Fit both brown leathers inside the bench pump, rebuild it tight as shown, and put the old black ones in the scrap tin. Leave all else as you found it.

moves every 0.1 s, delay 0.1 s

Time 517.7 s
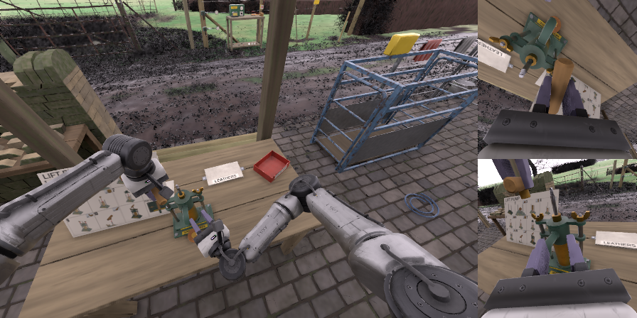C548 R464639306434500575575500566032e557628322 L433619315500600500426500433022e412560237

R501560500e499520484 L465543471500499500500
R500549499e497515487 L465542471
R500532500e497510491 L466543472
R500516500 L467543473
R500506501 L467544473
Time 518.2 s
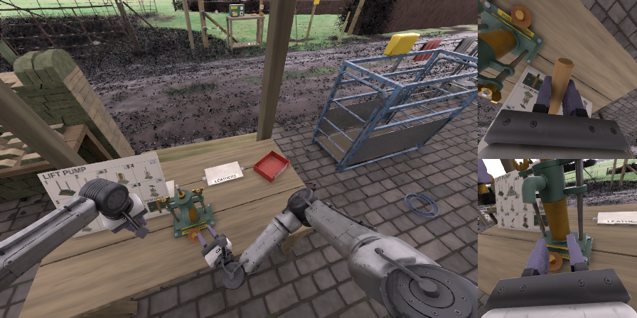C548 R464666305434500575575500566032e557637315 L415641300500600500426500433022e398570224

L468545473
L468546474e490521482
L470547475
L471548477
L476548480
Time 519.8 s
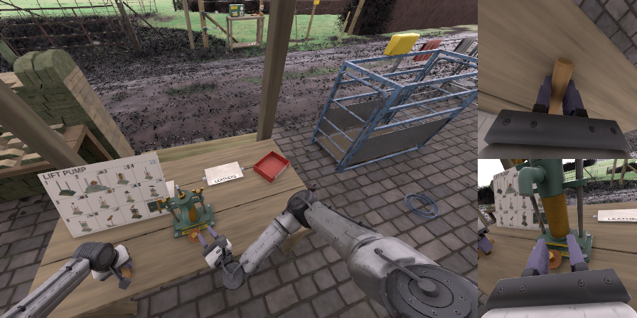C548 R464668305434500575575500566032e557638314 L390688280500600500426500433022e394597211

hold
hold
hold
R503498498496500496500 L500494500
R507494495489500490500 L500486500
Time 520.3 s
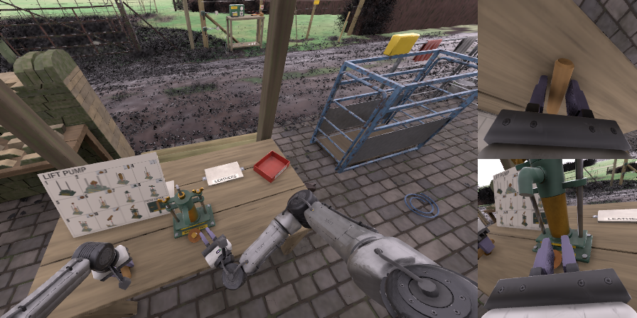C548 R464668305434501575575500566016e557638314 L390688280500600500426500433034e394597211

R508488498481501483500 L499477500
R505481504475501478500e506476520 L500471500
R502476509472501476500e499469524 L496466505
R500475511471502475500 L490465512
R500477511471507477500 L483468519
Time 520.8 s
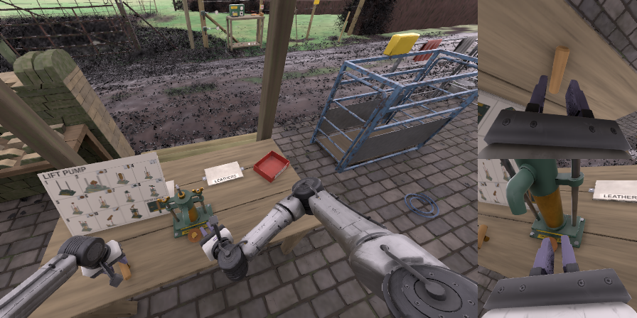C548 R467659306444550566576500565016e560628322 L389674281500600500426500433034e391590209

R501479511472515480500 L479474523e508491518
R501481509473521483500 L482483522
R501481508474525486500 L487490516
R500482507475527489500e477490502 L493496508
R500483507475528492500e482479508
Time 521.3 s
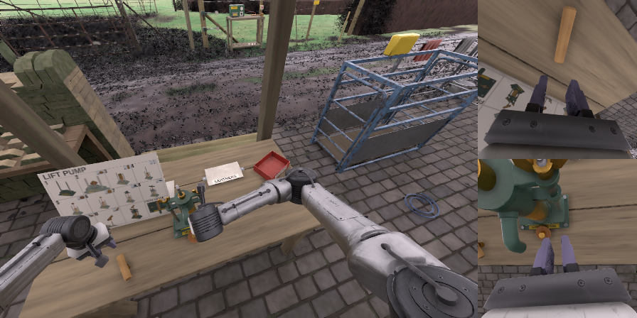C548 R468648312483590541593501536016e550620326 L381664291500600500426500433034e394586216

R498482507475529495500e488470512
R498480509476530497500e495466514
R496479510479532500500e498466513
R495477512485534502500e500473510
R494475513492536502500e499480506
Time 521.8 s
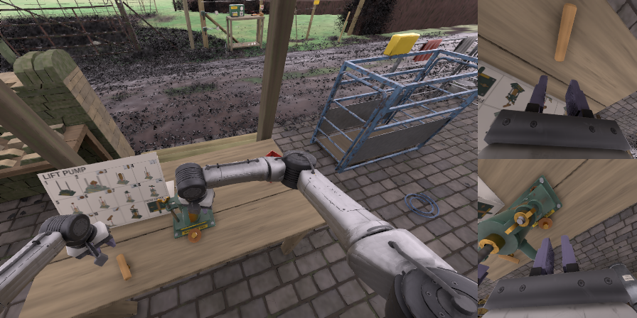C548 R466638316500600505598500482016e545605332 L381664291500600500426500433034e395586217

R494475516497537501500e497477506
R494475518499538500500e495478505
R493475520500538500500e494483503
R492480519500538500500e494480503
R492489520501536500500e495484502
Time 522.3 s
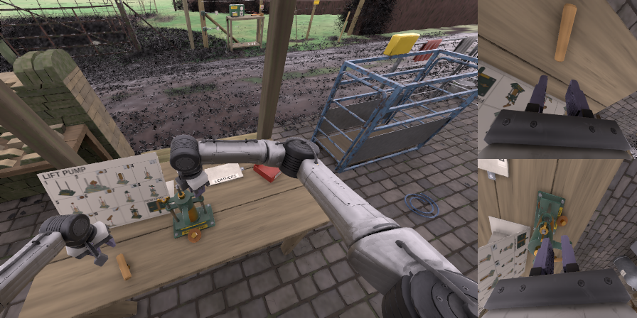C548 R463624325500600500565500424016e543595335 L381664291500600500426500433034e394586217

R495497517501530500500e497491501
R497503509500520500500e497502499
R499506502500511500500e498504499
hold
hold
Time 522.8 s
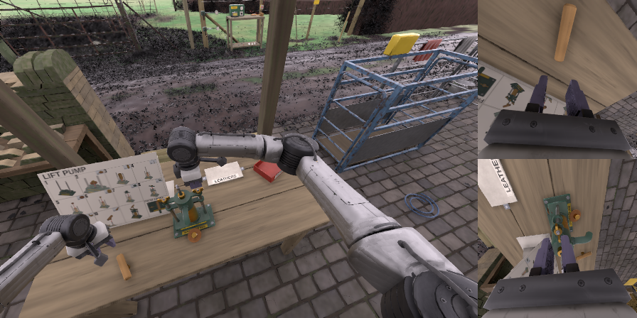C548 R461624331500600500531500405016e541591335 L381664291500600500426500433034e395586217

hold
R500511499
R500522499
R501524499
R500517499500496500500
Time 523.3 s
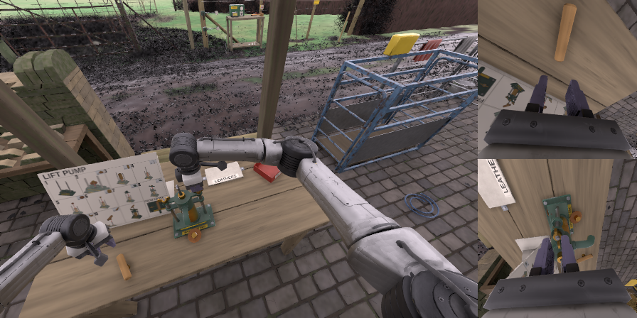C548 R461630331500600500531500405016e542593335 L381664291500600500426500433034e395586217

R500508500500477500500
R500503500500456500500
R500500500500445500500
R500500500500442500500
R500500500500442500497e501491502
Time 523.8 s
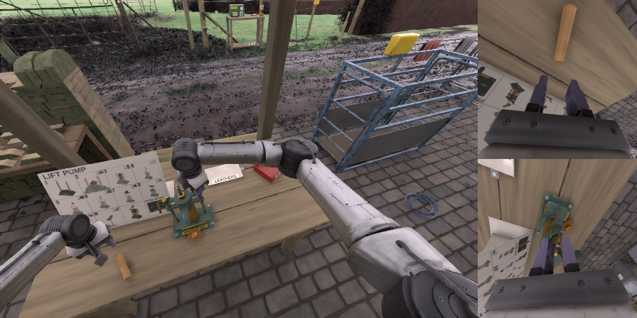C548 R461633331500600500580500441017e542594335 L381664291500600500426500433034e395586217

R500500500500445500496
R500500500500465500509
R500500500500486500500
hold
hold
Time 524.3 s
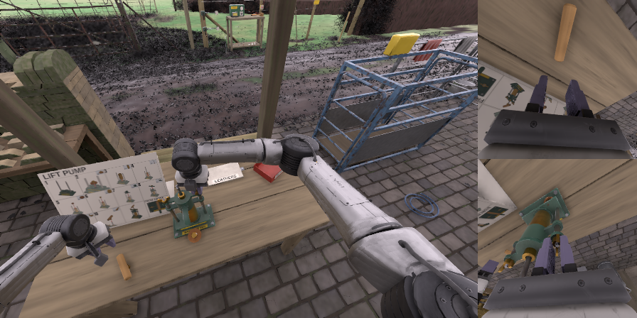C548 R461633331500600500600500499016e542592335 L381664291500600500426500433034e395586217

hold
hold
R500500500500500500534
hold
hold
hold
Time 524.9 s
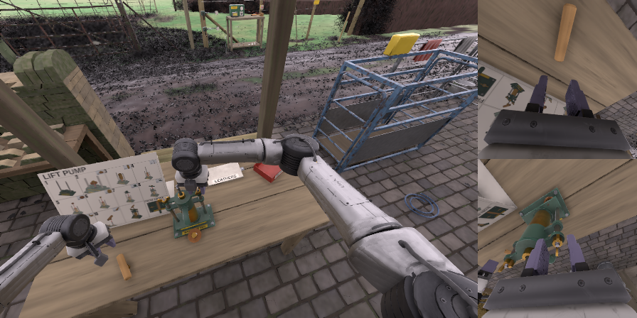C548 R461633331500600500600500499038e542592335 L381664291500600500426500433034e395586217

hold
hold
R504501493
R511502479
R521503476
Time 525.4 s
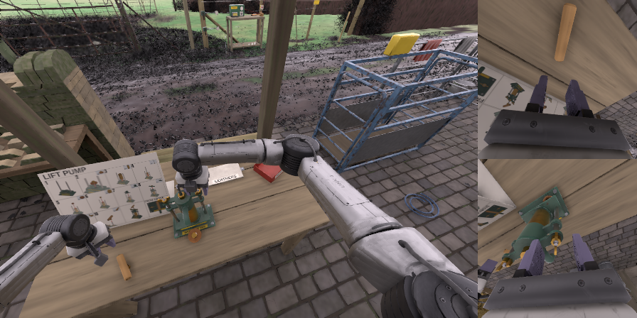C548 R462633329500600500600500499050e543592335 L381664291500600500426500433034e395586217

R530502485
R528500504
R517500522
R506500533
R501500537
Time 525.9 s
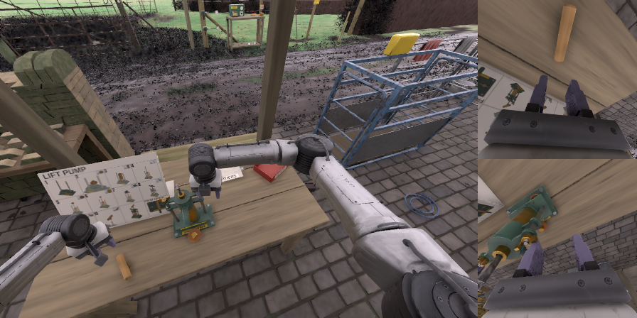C548 R472634330500600500600500500050e554593337 L381664291500600500426500433034e395586217

R491499531
R477499515
R473500495
R482500478
R493500468e493500499
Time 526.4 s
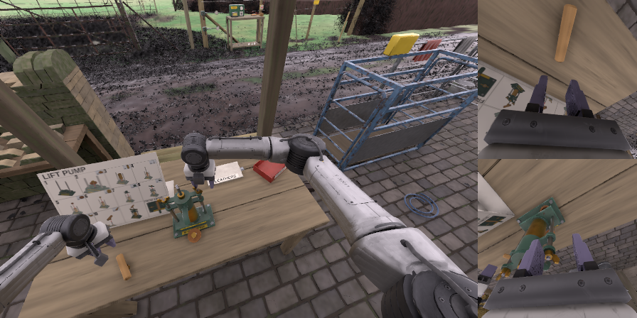C548 R465634336500600500600500499049e547592336 L381664291500600500426500433034e395586217

R499500461
R509501468
R523500485
R527499505
R519500522
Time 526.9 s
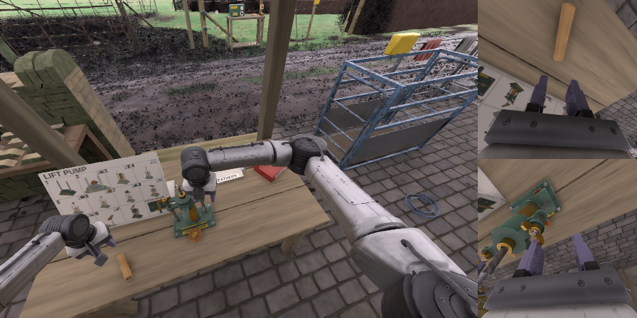C548 R471633324499600500600501500050e552593337 L381664291500600500426500433034e395586217

R507500533
R500500537
R491499531
R477499515
R473500495
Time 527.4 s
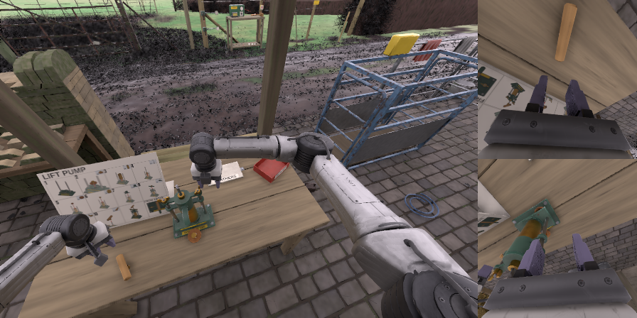C548 R469633338500600500600500499049e550592337 L381664291500600500426500433034e394586217

R481500478
R493500468
R499500461
R509501468
R523500484e522497504
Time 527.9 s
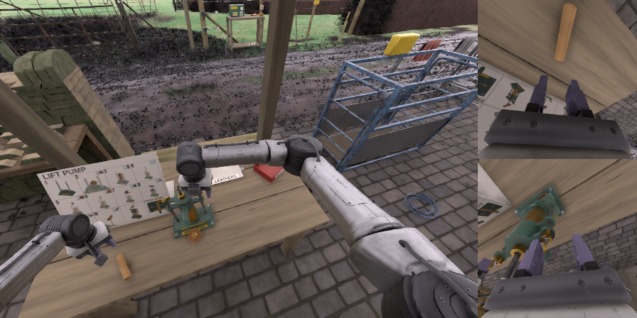C548 R464633325500600500600500499050e545593336 L381664291500600500426500433034e395586217

R527499505e528495505
R519499522
R507500533
R500500537
R491499531
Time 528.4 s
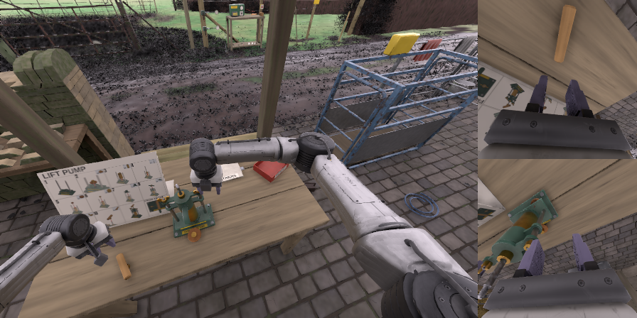C548 R472633332500600500600500500050e554592337 L381664291500600500426500433034e394586217

R477499515
R473500495
R482500478
R493499468
R499500461
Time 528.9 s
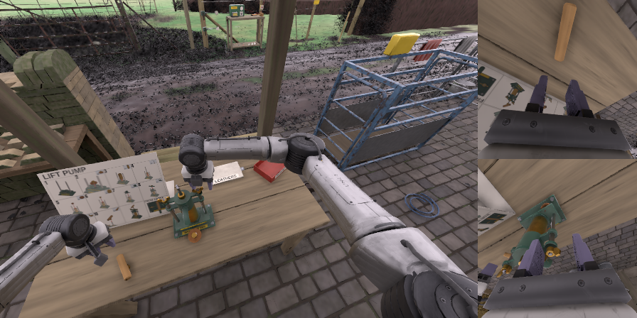C548 R464633333500600500600500499050e547592336 L381664291500600500426500433034e395586216

R509501468
R523500484
R527499505
R518500522
R507500533
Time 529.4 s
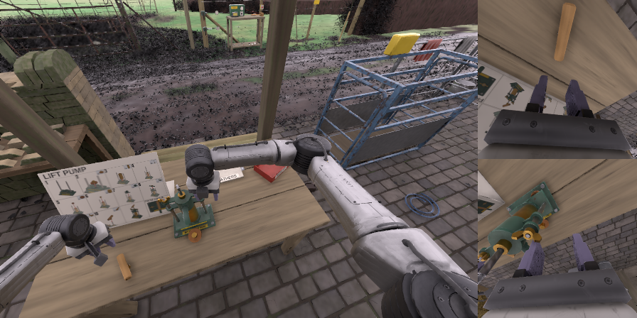C548 R472633325499600500600501500050e552593337 L381664291500600500426500433034e395586217

R500500537
R491499531
R477499515
R473500495e474497497
R482500478
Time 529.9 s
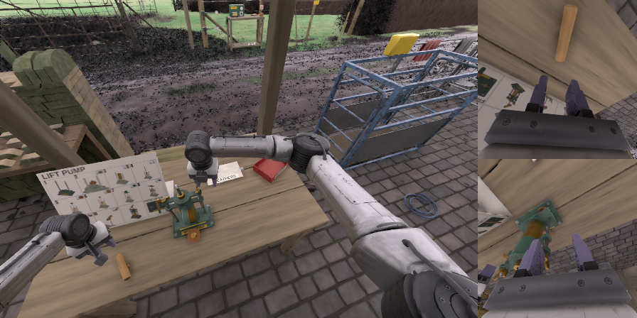C548 R467633338500600500600500500049e550592337 L381664291500600500426500433034e394586217

R490499475
R489498483
R489498494
R492498500
R498499501
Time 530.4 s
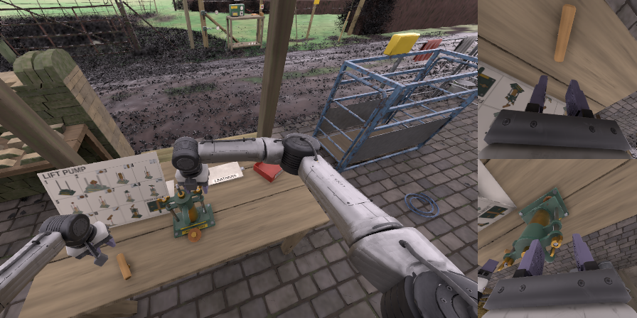C548 R461632331500600500600500499050e542591335 L381664291500600500426500433034e395586217

hold
hold
hold
R500500500500500500460
R500500500500500500460
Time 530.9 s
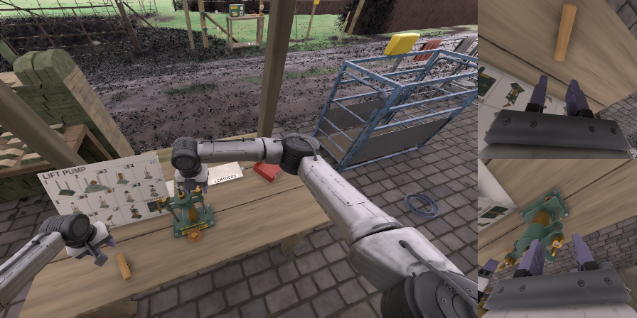C548 R461632331500600500600500499050e542591335 L381664291500600500426500433034e395586217

R500500500500500500460
hold
R500500500500500500460
R500500500500500500462
hold
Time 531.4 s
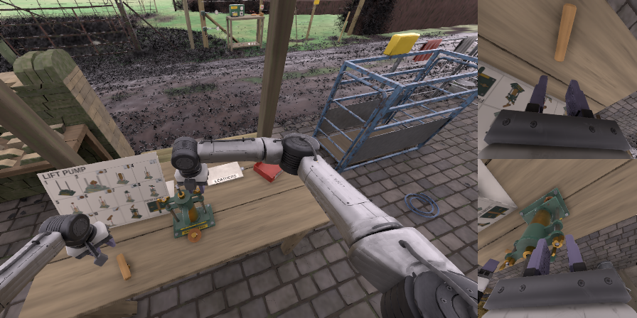C548 R461632331500600500600500499025e542591335 L381664291500600500426500433034e395586217

hold
hold
hold
R500500500500499500500
R500498500500495500500
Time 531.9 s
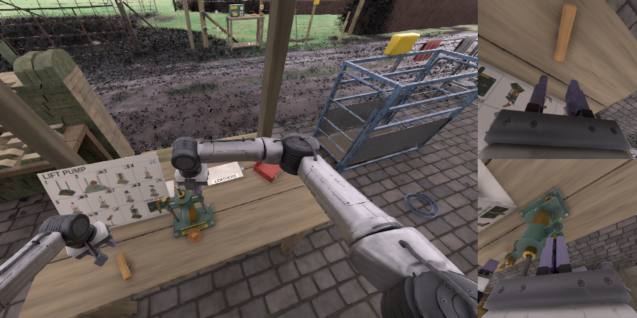C548 R461632331500600500600500499003e542591335 L381664291500600500426500433034e395586217

R500494500500490500500
R500488500500491500500
R502484500500495500500
R511487501
R523496502
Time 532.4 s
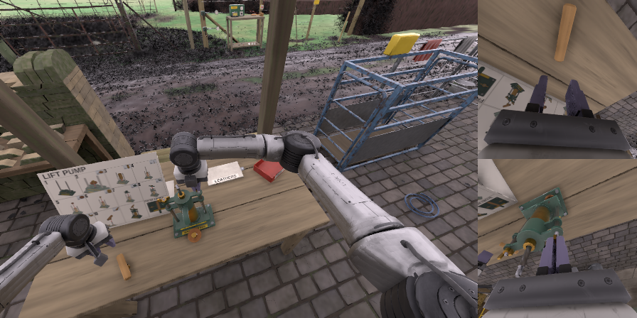C548 R461627331500600500599500511003e542589336 L381664291500600500426500433034e395586217

R534516503
R539535503
R539546502
R538548502
R537549504e536514496
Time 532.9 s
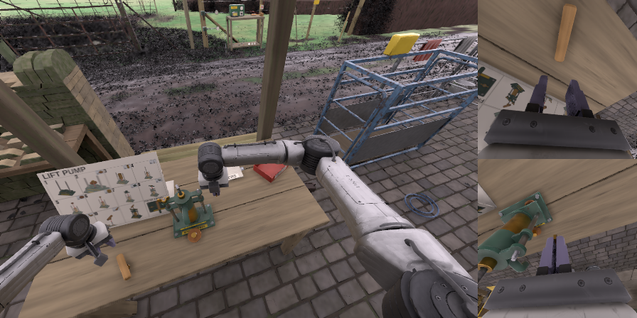C548 R481643332500600500599500511003e563596336 L381664291500600500426500433034e394586217

R536549505500499500500
R535549506
R534549508
R528546517
R520542525
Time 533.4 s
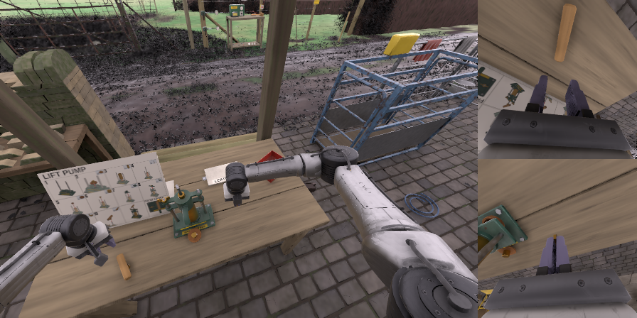C548 R497666335500600500599500512003e576602334 L381664291500600500426500433034e395586217

R510540521
R503538511
R499530503
R499521500
R499512501
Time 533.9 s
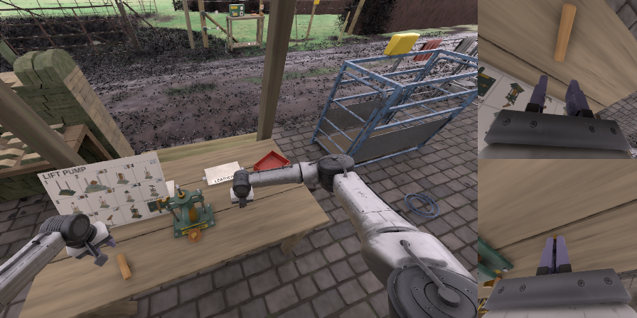C548 R501685342500600500599500512003e577609331 L381664291500600500426500433034e395586217

R500508500
R500504500
hold
hold
R500500500500500500513
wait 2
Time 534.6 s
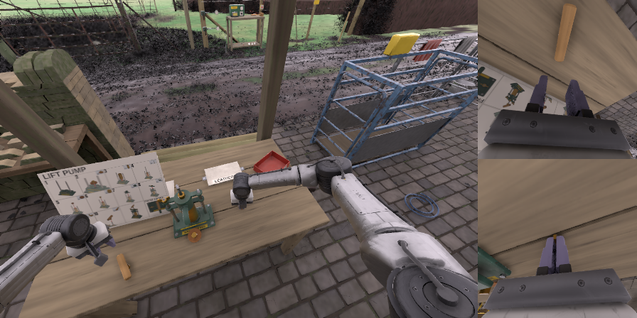C548 R501688343500600500599500512003e576611330 L381664291500600500426500433034e395586217

hold
hold
hold
R500499500
R500491500
R500482500
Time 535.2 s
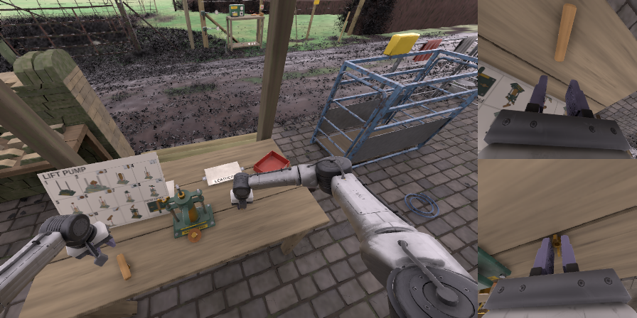C548 R501688342500600500599500512016e576610331 L381664291500600500426500433034e395586217

R500474500
R499469500500502500500
R494458499500508500500e502482506
R488449497500515500500e497481507
R480443495500521500500e490481508
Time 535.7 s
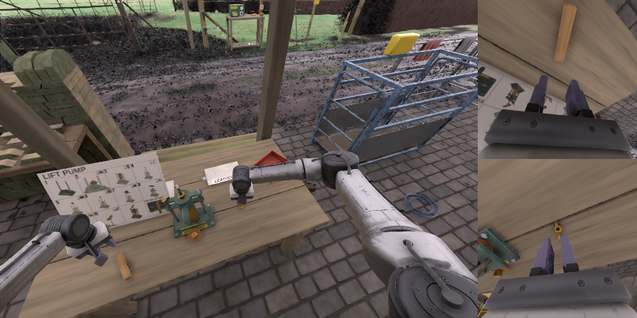C548 R500674342500600500600500507016e578605332 L381664291500600500426500433034e394586217

R473441492499523500500e481483508
R469441490499523500500e474483508
R466442490500523500500
R464444489500524499500
R462445488500524499500
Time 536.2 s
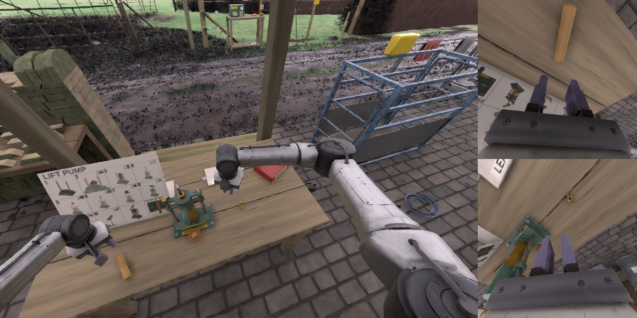C548 R487643338499600500595501468016e569595336 L381664291500600500426500433034e395586217

R458448487500524500500
R454453486500523500500
R449460485500523500500
R445468483500523500500e443475491
R440482481500524500500e442475486
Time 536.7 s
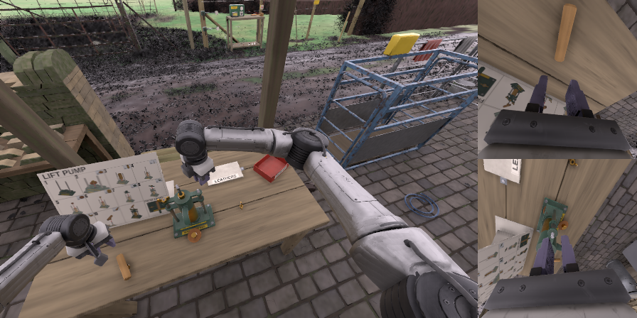C548 R464617331500600500573500431016e544587336 L381664291500600500426500433034e395586217

R439496481500524501500e443485481
R444514482500523501500
R453526485500520500500
R471529491500515500500
R488523497500509501500
